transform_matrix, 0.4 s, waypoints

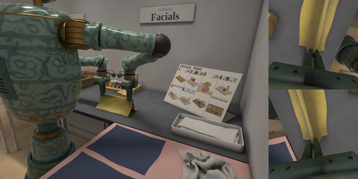R 352 -284 96, -1 0 -100, 100 1 -1, 8. L 351 -81 95, 1 0 -100, -100 0 -1, 8. Base. Camera -417 -748 448, 83 47 -31, 49 -87 1
right matrix: -0.008 1.000 -0.008 0.352 1.000 0.008 0.004 -0.284 0.004 -0.008 -1.000 0.096; gripper: 0.008
left matrix: 0.004 -1.000 0.006 0.351 -1.000 -0.004 0.003 -0.081 -0.003 -0.006 -1.000 0.095; gripper: 0.008
base: 0.000 0.000 0.000

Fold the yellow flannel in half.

right matrix: -0.013 1.000 -0.013 0.330 1.000 0.013 0.005 -0.271 0.006 -0.013 -1.000 0.132; gripper: 0.007
left matrix: 0.013 -1.000 0.005 0.329 -1.000 -0.013 0.006 -0.068 -0.006 -0.005 -1.000 0.131; gripper: 0.004
